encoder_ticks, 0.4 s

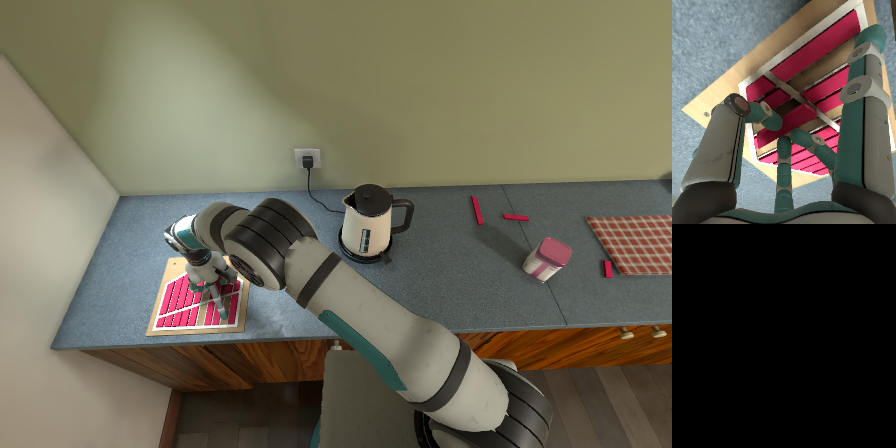R joints -58 66 67 1 47 -41, 405 564 39, -2 0 -100, -14 99 0, 17, tips 0 -17 133, 104 -34 136, 9 13 133, -9 13 133, -107 -35 134. Torso joints 868. Base. Camera 15 195 904, 59 3 -81, 6 -100 0
1387,2804,2809,2064,2585,1582,17,0,-17,133,104,-34,136,9,13,133,-9,13,133,-107,-35,134,868,0,0,2048

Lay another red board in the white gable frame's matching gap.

1391,2808,2801,2064,2588,1589,14,0,-15,132,109,-35,132,9,12,132,-9,12,132,-111,-36,131,868,0,0,2048
